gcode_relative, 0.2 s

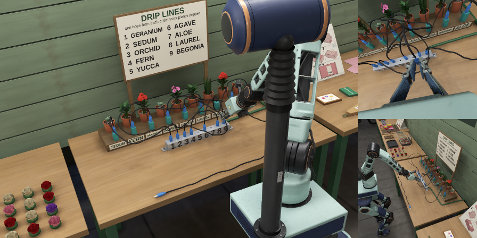R 568 -65 132, 70 8 -71, 8 -100 -4, 12. Base. Camera -688 583 984, 81 -28 -52, -37 -93 -8

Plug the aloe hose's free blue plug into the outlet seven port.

G91 G1 X28.2 Y18.3 Z-22.2 A-1.1 B-2.7 C1.1 S0.0
